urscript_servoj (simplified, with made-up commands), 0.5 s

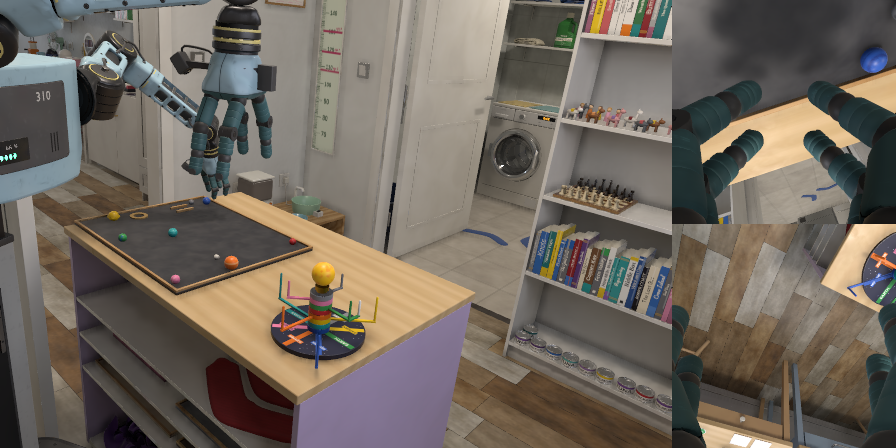R joints 128 4 -124 43 -44 100 121, 562 -93 1218, 0 0 -100, 0 100 0, 112, tips 19 -66 131, 19 66 131, -19 66 131, -19 -66 131. L joints 65 129 -108 97 -101 42 118, 97 715 874, -3 34 -94, -76 61 24, 27, tips 19 22 131, 19 -21 131, -19 -22 131, -19 22 131. Torso joints 724. Base. Camera 889 -736 1400, -25 90 -35, 95 30 9
right: servoj([2.2259, 0.0674, -2.1651, 0.7421, -0.7609, 1.7431, 2.1145])
right: rq_move(0)
right: set_thumb([0.019, -0.066, 0.131])
right: set_index([0.019, 0.066, 0.131])
right: set_middle([-0.019, 0.066, 0.131])
right: set_ring([-0.019, -0.066, 0.131])
left: servoj([1.1327, 2.2453, -1.8896, 1.7001, -1.7569, 0.7373, 2.0575])
left: rq_move(193)
left: set_thumb([0.019, 0.022, 0.131])
left: set_index([0.019, -0.021, 0.131])
left: set_middle([-0.019, -0.022, 0.131])
left: set_ring([-0.019, 0.022, 0.131])
set_torso([0.724])
set_base([0.000, 0.000, 0.0000])

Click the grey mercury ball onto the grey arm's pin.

right: servoj([2.2243, 0.0636, -2.1652, 0.7317, -0.7612, 1.7481, 2.1104])
left: servoj([1.3725, 2.2914, -2.1687, 1.3131, -1.5513, 0.5600, 2.3201])
left: set_thumb([0.019, 0.023, 0.131])
left: set_index([0.019, -0.022, 0.131])
set_torso([0.723])
set_base([0.000, 0.000, 0.0004])
